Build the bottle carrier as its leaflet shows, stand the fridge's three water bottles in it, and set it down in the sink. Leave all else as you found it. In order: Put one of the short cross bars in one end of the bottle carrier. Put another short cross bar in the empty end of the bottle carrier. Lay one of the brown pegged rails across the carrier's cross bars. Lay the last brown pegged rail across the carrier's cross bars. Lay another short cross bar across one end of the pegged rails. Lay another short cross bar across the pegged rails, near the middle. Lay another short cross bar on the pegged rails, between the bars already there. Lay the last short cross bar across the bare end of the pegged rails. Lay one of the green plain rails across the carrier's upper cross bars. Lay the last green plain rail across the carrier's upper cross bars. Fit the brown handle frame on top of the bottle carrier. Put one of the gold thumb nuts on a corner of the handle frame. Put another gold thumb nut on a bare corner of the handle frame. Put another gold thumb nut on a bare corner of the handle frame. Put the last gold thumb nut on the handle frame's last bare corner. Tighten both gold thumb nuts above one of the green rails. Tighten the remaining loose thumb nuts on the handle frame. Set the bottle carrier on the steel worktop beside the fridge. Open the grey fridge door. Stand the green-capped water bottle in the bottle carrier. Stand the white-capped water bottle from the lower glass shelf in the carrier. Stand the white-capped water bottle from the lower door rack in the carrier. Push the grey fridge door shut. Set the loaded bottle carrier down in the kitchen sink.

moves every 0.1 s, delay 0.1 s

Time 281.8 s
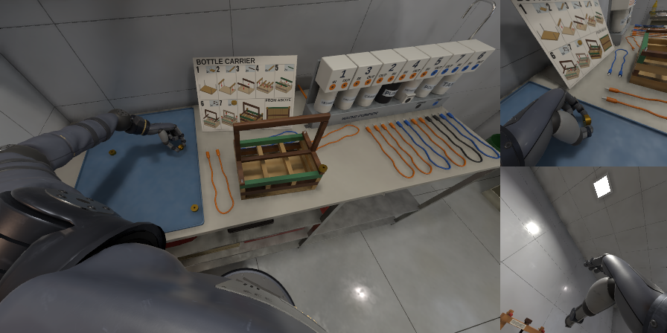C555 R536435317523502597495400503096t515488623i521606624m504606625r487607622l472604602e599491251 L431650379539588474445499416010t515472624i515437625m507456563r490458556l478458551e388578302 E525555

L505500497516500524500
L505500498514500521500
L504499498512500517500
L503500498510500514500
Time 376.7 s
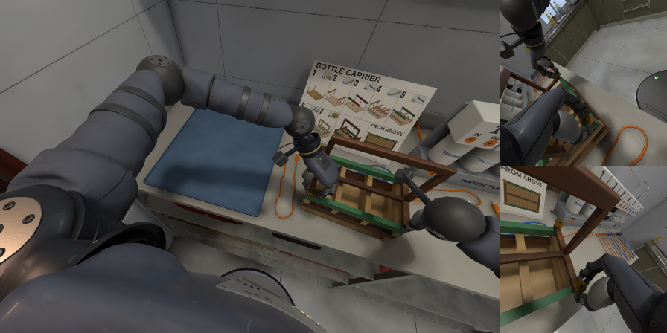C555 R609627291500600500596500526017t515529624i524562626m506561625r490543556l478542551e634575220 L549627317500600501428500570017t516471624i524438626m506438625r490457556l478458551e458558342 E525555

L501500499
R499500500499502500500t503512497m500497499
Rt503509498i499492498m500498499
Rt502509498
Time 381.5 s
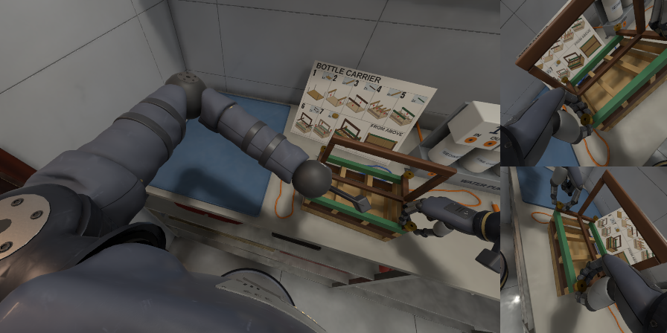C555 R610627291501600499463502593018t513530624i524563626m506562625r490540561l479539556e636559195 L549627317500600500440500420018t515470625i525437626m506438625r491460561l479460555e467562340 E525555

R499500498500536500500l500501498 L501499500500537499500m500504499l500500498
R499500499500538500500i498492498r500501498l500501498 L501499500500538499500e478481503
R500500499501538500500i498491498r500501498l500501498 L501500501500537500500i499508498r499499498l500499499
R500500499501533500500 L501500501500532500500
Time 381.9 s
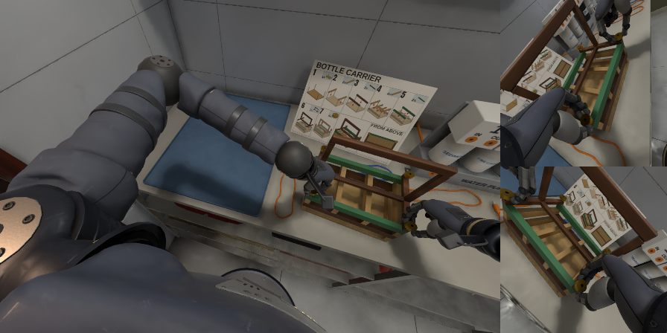C555 R610627290500600499515501599017t513531624i524563626m506562625r490540559l479540553e636559194 L549627317500600500407500463018t515471624i524438625m506438625r491460558l479460552e456555342 E525555

R500500499500528499500 L501500500499527500500e502470500
R500500500499525499500t504511497r500501499l500501499 L501500500499524500500r500498499l500499499e511465498
R500500500499523500500 L501500500500524500500
R500500499500523500500e501510521 L501500501500523500500e510482498
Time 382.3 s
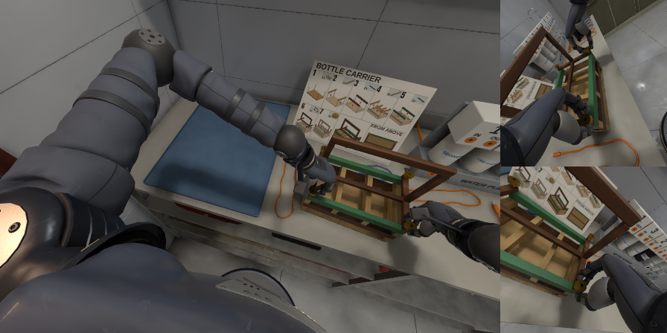C555 R610627290500600500555500583017t514530624i524563626m506562625r490541557l478541552e636564200 L549627317500600500400500504018t515471625i524438626m506439625r490459557l479459551e457544342 E525555

R500500499500522500500t504510498i499492498m500496499r499502499 L502500501500522500500e500507501
R500500500499522500500t504508498m500497499 L502500501500522499500e493528503
R499500500499522500500t503508498i498493497 L501500500499522500500e491539503
R499500500500521500500t503509498 L501500500500522500500e494540501
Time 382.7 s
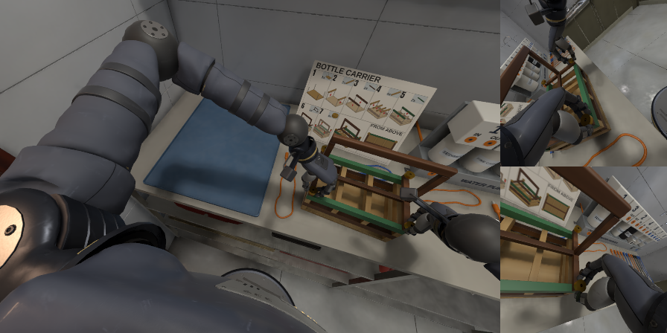C555 R610627290500600500579500561018t515530625i525563626m507561625r490543556l478542551e636568209 L549627317500600500407500536018t516471625i524438626m506439625r490458556l478458551e458544342 E525555

R500500500500526500500t503510497i498492497 L501500500500528500500e501546498
R500500500499538500500t503511497i499491498m499496499 L501500500500540500500e513546495
R500500500499540500500t503512497 L500500499499541500500t498486497m500502499r500499500
R500500500499524499500 L500499499499525500500
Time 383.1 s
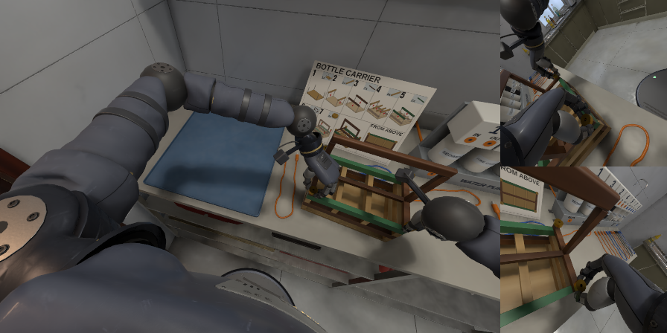C555 R610627290500600500597500524018t515530624i524564626m506561625r490543556l478542551e634575221 L550627318500600500430500572017t516471625i524438626m506439625r490458556l478458551e458562341 E525555

R500500500i498491497
R500500499500501500500t504510497i498492497m500498498
Rt504508498i498493498m500498499
R500500500t503508498
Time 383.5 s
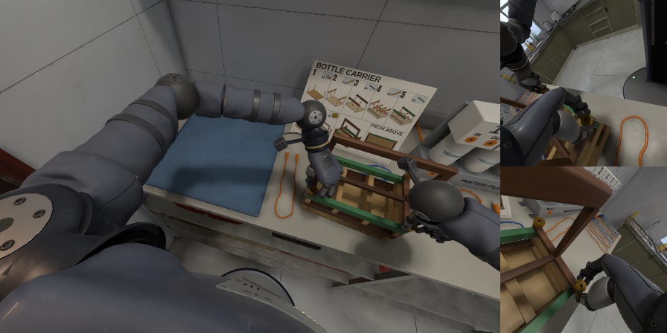C555 R610627290501600499600499502017t515530624i524563626m506561625r490543556l478542551e633578226 L549627318501600500447501585018t515471625i524438626m506438625r490457556l478458551e462565340 E525555

Rm500499500
hold
hold
R499499500
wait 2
R499500502500498500500t502507498i499493498 L498500498500499500500t500488497i499507498
R499500503500496500500t501503499i500497499 L497500498500496500500t500495499i499503500m500501500
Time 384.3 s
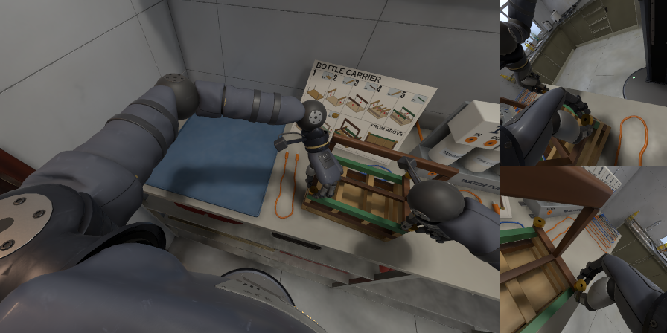C555 R609627290500600499600500502018t515530624i524564626m506562625r490543556l478542551e632578226 L549627317501600500447501585018t515471625i524438626m506438625r490457556l478458551e462565340 E525555

R498499503500491500500t500499500i500501500m500501500 L497500498500491501500t500501500i500499500m500499500
R498499502500485500500t500498500i500502500m500502500 L498500498500485501500t501502500i500498500m500498500
R499500501501474501500t500497500i500503500m500503500 L498500499500474500500t501503500i500497500m500497500e482488503
R499500500500465501500t501496500i500503500m500504500 L499500499500464500500t501503500i500495500m500496500e484469504
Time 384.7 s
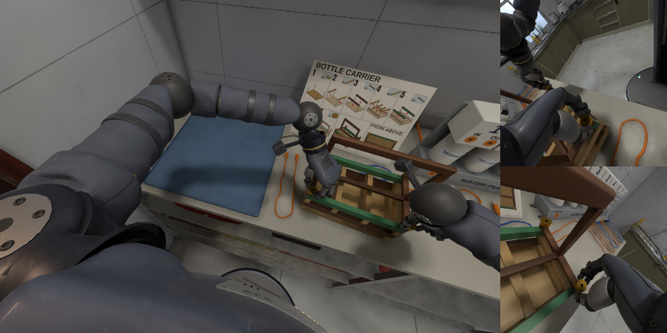C555 R609627291501600499599500515021t515529624i524566626m505563625r490543556l478542551e633577224 L548627317500600500437500578021t514473625i524437626m506436625r490457556l478458551e458564341 E525555

R499499499500463500500t500496500i500505500m500505500r500499504l501498502 L499500499500463500500t500504500i500494500m500494500r500502503l500501503e495451504
R500500499500470500500i500503499m501505499l501498503 L500500500500470500500t500503499i500496499r500503504e505450501
R501501499501476500500i500501499m501502500r501497504l501498506 L500500500499475500500t500501499i499498499m500498500r500502506l500502506e509457498
R501499501501478500500r500499505 L500499500499477500500
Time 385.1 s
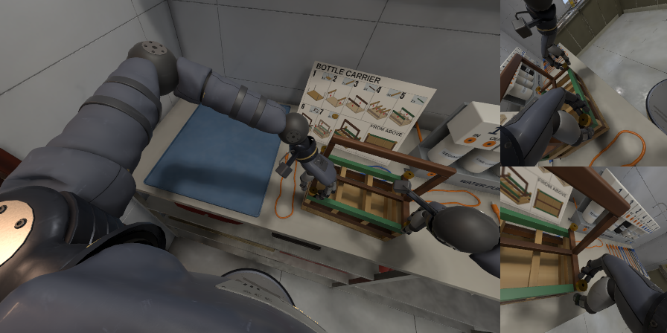C555 R609627291501600499580500560030t515525624i524570626m506569625r490542559l479540553e636570212 L548628317500600500408500539031t514477625i524431626m506430625r490459559l478459553e456548342 E525555

R500499500500479500500i500499500r500499505l500499503 L499499499500478500500l500500503
R500500499500477501500r500501503l500500502 L499500499500477500500t500499500r500500502l501500502
R500500499500471501500r500500502l500500502 L500500500500470500500r500500502
R500500500500466500500r500500502 L501500501500464500500r500500502
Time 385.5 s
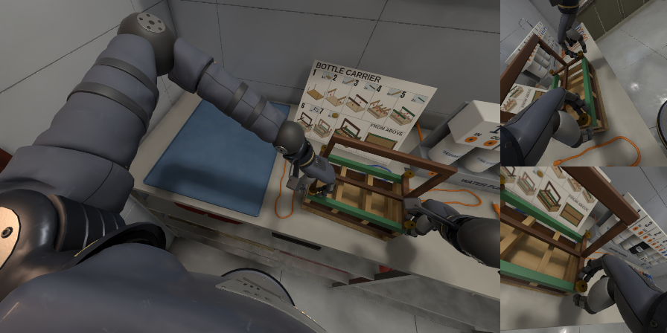C555 R609627291500600499557500582031t515524624i524570625m506570625r490540564l478539558e636565202 L548627317499600500400499508031t515476624i524430625m506430625r490460563l478460558e457541341 E525555

R500500500500464500500 L502499501500462499500r500500502l500500501
R501500500500464501500 L501499501500462499500e512522499
R501500500500465501500 L501500500500463500500
R501500500500465500500 L501500500501464500500
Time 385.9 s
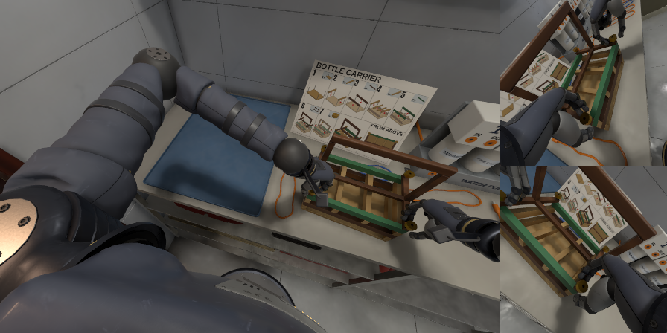C555 R609627291500600499509501600031t515524624i524569625m506570625r490540566l478539559e636559194 L548627317500600499410500456031t515476624i523430625m506430625r490460566l479461559e457554342 E525555

R501500500500465500500 L500501499500465500500
R500500500500466501500 L500500500500465500500e530512494
R499500501500465501500 L500500500500464501500
R499500500500461500500 L500500499500461501500
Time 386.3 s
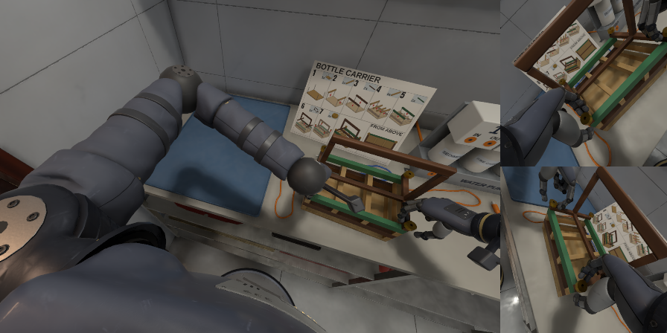C555 R609627291500600499460501592031t515524624i524569625m506570625r490540566l478539559e636559195 L548627317501600499444500417031t515476624i523430625m506430625r490460566l479461559e468561340 E525555

R500500500500457500500 L500501499500457501500e535518487
R499499500500466501500 L500501500500466501500
R499499501500483501500 L500500500500484501500
hold
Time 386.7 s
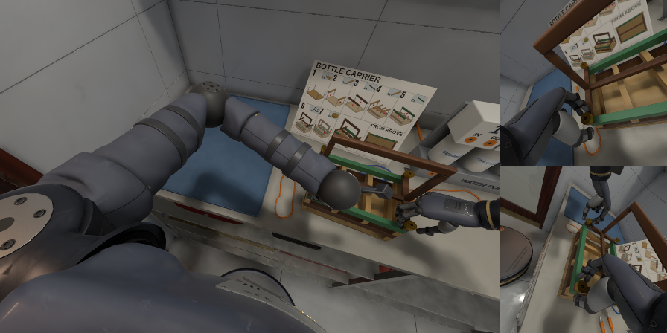C555 R609627291500600499418501558031t515524624i524569625m506570625r490540566l478539559e637562203 L548627317501600500496500400031t515476624i523430625m506430625r490460566l479461559e481567335 E525555

L499499499500500500500
hold
hold
hold
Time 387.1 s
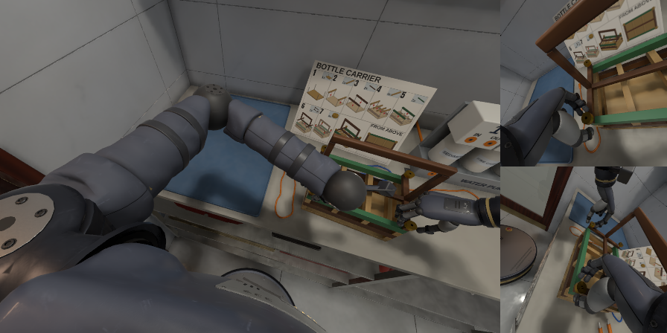C555 R609627291500600499416501554031t515524624i524569625m506570625r490540566l478539559e637563205 L548627317500600500500500400031t515476624i523430625m506430625r490460566l479461559e482567335 E525555

R501501499
hold
hold
hold
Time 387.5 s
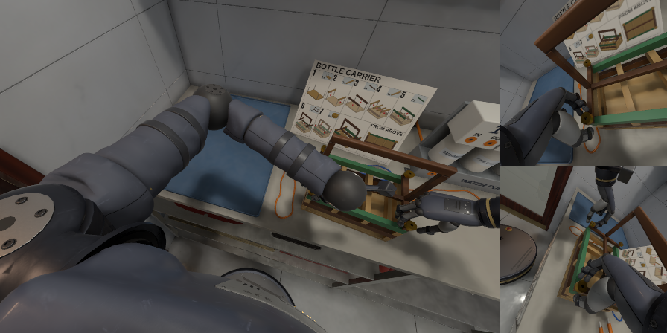C555 R609627291500600499416501555031t515524624i524569625m506570625r490540566l478539559e637563204 L548627317500600500500500400031t515476624i523430625m506430625r490460566l479461559e482567335 E525555

Ri500499500m500499500 Lm500501500
R500500501501500500500t500505500i500495500m500495500 Lt500495500i500504500m500505500
R499499501501501500500m500495500 L500500501501501500500
Ri500495500m500494500 Li500504500m500505500
R499499500500501500500t500499500i500495500m500494500 Lt500496500i500504500m500505500
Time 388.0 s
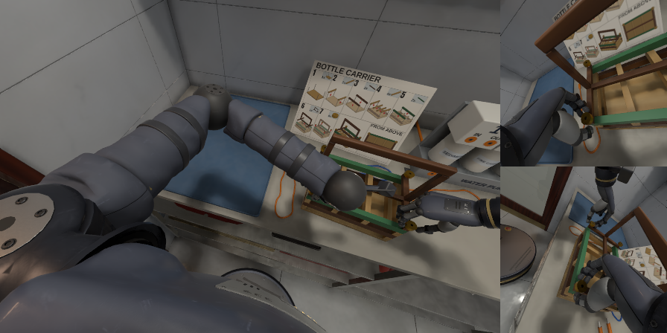C555 R609627291500600500416500555023t515527624i524565625m506566626r490540566l478539559e637563204 L548627317500600500499500400024t515472624i524433625m506434625r490460566l479461559e482567335 E525555

R500500500500501500500t500499500i500495500m500494500 L500500500500501500500t500496500i500504500m500505500
R500500500500503500500t500501500i500499500m500499500 L500500500500503500500t500499500i500501500m500501500
R500500499500510500500t500507499i499498499m500498498r500500499 L500500499500510500500t501495498i500501499m500502498r500500499l500500499
R500500499500518500500t501511497i499496498m500496497r500500497l501500497 L500500499500518500500t501490497i499503499m500504498r500500497l500500497
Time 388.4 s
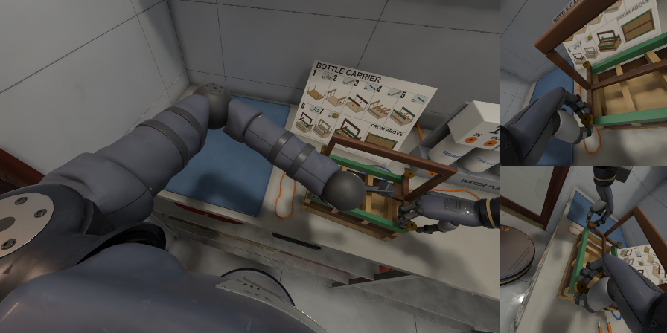C555 R609627291500600500418500557021t515526625i524562626m506562626r490540566l478539559e637563203 L549627317500600500497500400020t515471625i524435626m506437626r490460566l479461559e481567335 E525555

R500500499500527500500t501509498 L500500499500528500500t501489497i499505499m500505498l501500497
R500500499500534499500t502507498r500500497 L500499500500535500500i499506498m500505498r500500497e472483511
R500500499500537499500t502508498r500500497l501501497 L500499500500538500500r500500497l501499498
R500500498501537500500t503509498i499495499m499494498r500500497 L501500500500537500500l500500498
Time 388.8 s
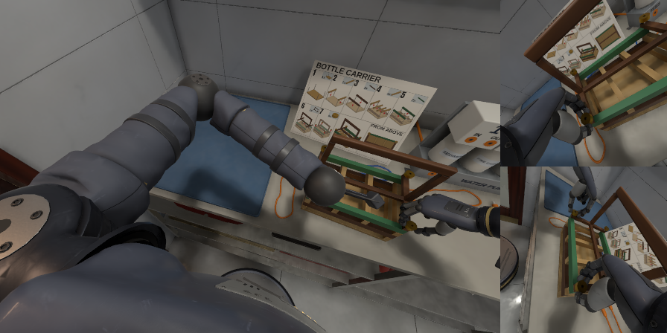C555 R609627291501600499444501583019t514529624i524562625m507562625r490540563l479539557e636560197 L548627317500600500460500408018t515469624i523435625m506438625r490460563l479461556e473562339 E525555

R500500498501535500500t503510498r500500497l500500498 L501500499500536500500r500500497l500500498e472485506
R499500498500535500500r500500497l500500498 L501499499499536500500i500505499l500500498
R499500499500537500500i499494498l500500498 L501499499499537500500r500499497l500499498
R499500499500539500500r500501498l500501498 L501500499499539500500e481479503
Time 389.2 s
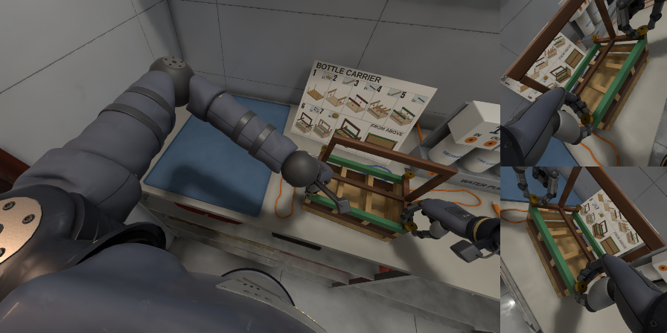C555 R609627291500600500493501600018t514529624i524562625m506562625r490540559l479540554e635558193 L549627317499600500419500442018t515469624i523436625m506438625r491460559l479460554e461556341 E525555

R500499500501537500500 L501500499500537500500
R500499500501529500500 L501500499500530499500t500490497r499499498l500499498
R500499499500523499500r499501499l500501499e502508516 L501500499499524499500e503477499
R499499499499521499500 L500500498499521500500e514468496
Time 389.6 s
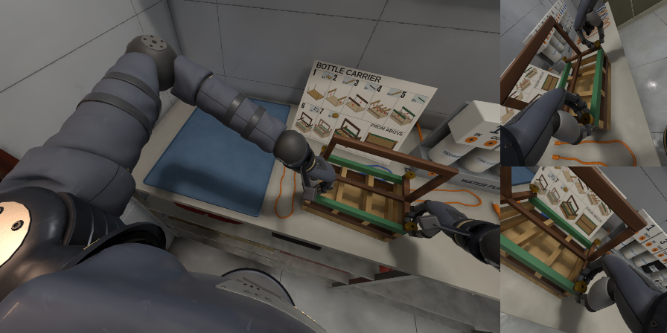C555 R609627291500600501542500591018t514529624i524562625m506562625r490541557l479541552e636562197 L549627317500600501401500489018t515470624i524436625m506438625r490459557l479459552e456547342 E525555

R499499500500521500500 L500500498500521500500r500498499
R499500499500521500500r500501499 L500500499500521500500e512480496
R499499499500520500500 L501500500500520500500e503502500
R499499500499519500500 L501500500500519500500e493524504
